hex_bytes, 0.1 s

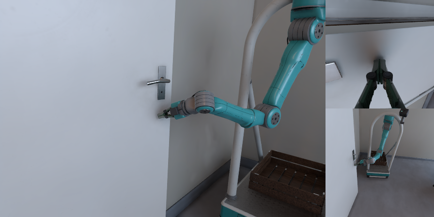R 5 287 1024, -71 42 57, 33 91 -26, 0. Camera 1148, 1 24 97, 100 -4 0

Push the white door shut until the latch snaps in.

8257A98B27F88037FEFFF
